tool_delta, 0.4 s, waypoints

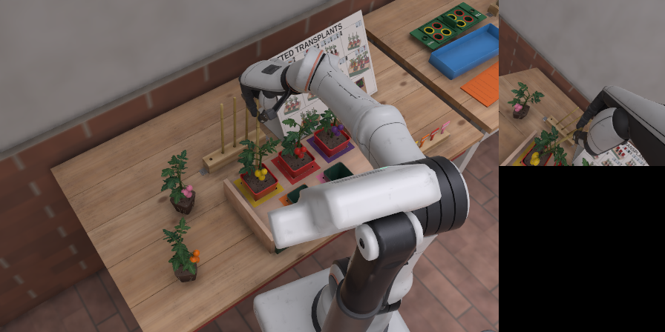R 26 964 845, -2 100 9, -68 -8 73, 0, tips 21 54 176, 23 78 177, 9 64 89, -15 61 80, -31 59 72. Base. Camera 2119, 0 82 58, 100 0 0

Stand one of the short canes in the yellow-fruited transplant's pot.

R502499525t501508498i501492497m500500500r500500500l501499500 B500500500
